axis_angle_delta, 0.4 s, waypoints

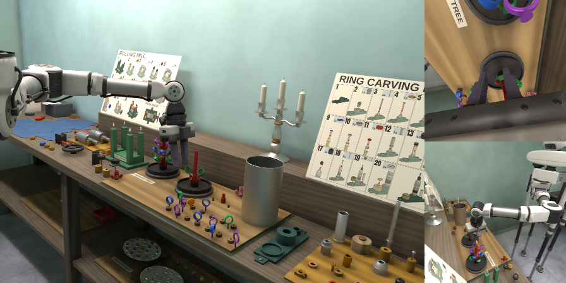R 789 -26 92, -2 -20 -98, 100 -8 0, 29. Camera -34 -705 461, 80 54 -27, 58 -81 7

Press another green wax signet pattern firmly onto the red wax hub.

position: -0.9 -0.4 -0.7
